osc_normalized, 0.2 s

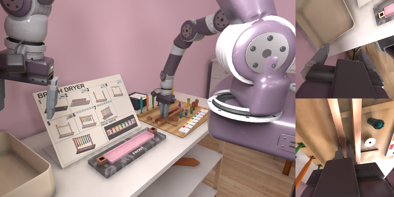R 503 -280 28, 1 10 -99, -99 12 0, 15. L 469 410 320, 23 12 -97, -68 -69 -24, 94. Base. Camera 18 573 486, 54 -77 -35, -82 -57 -1

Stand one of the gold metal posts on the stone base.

[-0.002, 0.001, 0.006, 0.000, 0.000, 0.000, 1.00, 0.000, 0.000, 0.000, 0.000, 0.000, 0.000, -1.00, 0.000, 0.000, 0.000]
